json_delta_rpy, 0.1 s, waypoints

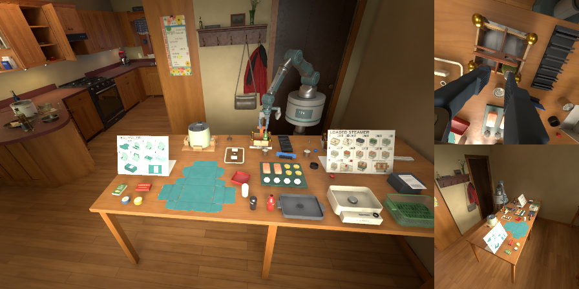R 577 -288 963, 1 0 -100, -20 98 0, 32. Base. Camera 2005 -75 1730, -76 -36 -55, -39 92 -7

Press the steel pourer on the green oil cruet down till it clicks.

{"arm": {"position": {"x": -0.6, "y": 1.0, "z": -13.5}, "rotation": {"roll": 0.0, "pitch": 0.2, "yaw": 0.0}}, "base": {"forward": -0.2, "left": -0.1, "turn_left": 0.0}}
